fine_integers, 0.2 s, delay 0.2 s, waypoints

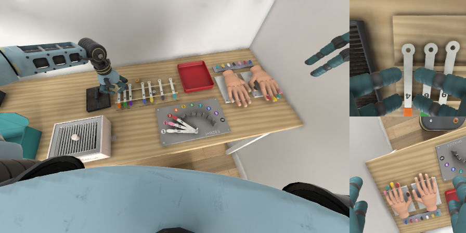R 384 -351 1164, 0 0 -100, 0 100 0, 112, tips 19 -66 131, 19 66 131, -19 66 131, -19 -66 131. L 488 333 854, -1 0 -100, 30 -95 0, 12, tips 19 14 109, 19 -14 109, -19 -14 109, -19 14 109. Base. Head 6 63. Camera 116 7 1372, 45 5 -89, 11 -99 0
38445,-35096,116353,2,-31397,-19,11170,1857,-6585,13116,1857,6570,13121,-1857,6570,13121,-1857,-6569,13122,48829,33268,85351,31039,4735,-102,1183,1854,1399,10900,1857,-1404,10909,-1857,-1400,10931,-1857,1422,10884,0,0,0,1067,10980

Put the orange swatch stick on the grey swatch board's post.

38459,-35082,116356,1,-31396,-31,11170,1857,-6583,13117,1857,6567,13122,-1857,6567,13122,-1857,-6567,13123,48854,33065,85360,31140,4496,-45,1198,1854,1353,10893,1857,-1358,10910,-1857,-1354,10938,-1857,1352,10907,-2,-4,-2,1064,10979
